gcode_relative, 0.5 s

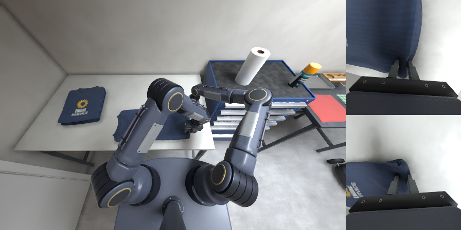R 549 -104 857, -2 24 -97, 1 -97 -24, 24. L 378 -105 857, 5 24 -97, 1 -97 -24, 24. Base. Head 0 57. Camera 44 -2 1586, 54 0 -84, 0 -100 0

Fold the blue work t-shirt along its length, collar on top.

T1 G91 G1 X-0.1 Y7.5 Z44.2 A-4.4 B0.1 C0.2 S31.8
T2 G91 G1 X-0.8 Y7.6 Z44.0 A-4.5 B-0.2 C0.0 S29.6
